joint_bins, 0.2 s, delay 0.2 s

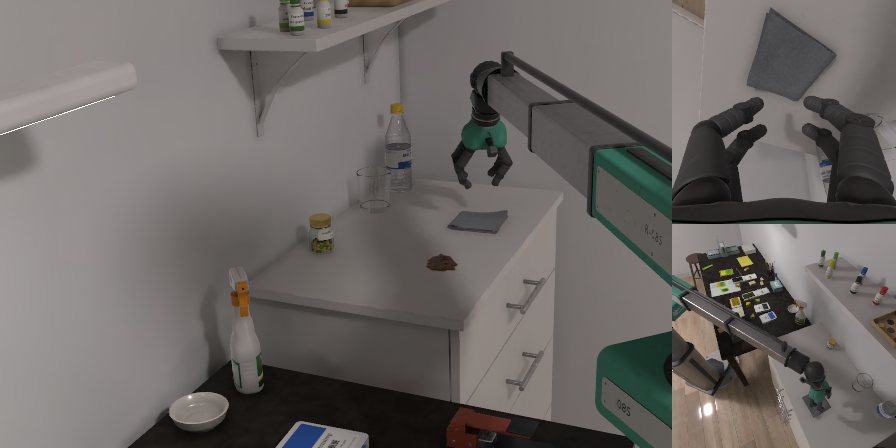R joints 103 273 273 0 -71 -90, -199 -1079 963, -8 -32 -94, 97 -23 0, 44, tips 18 -30 146, 18 30 147, -18 30 147, -18 -30 147. Torso joints 865. Camera 689 658 1579, -28 -89 -34, -95 32 -6

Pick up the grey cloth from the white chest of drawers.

128 128 128 128 128 128 89 128 128 128 128 128 128 128 128 128 128 128 128 112
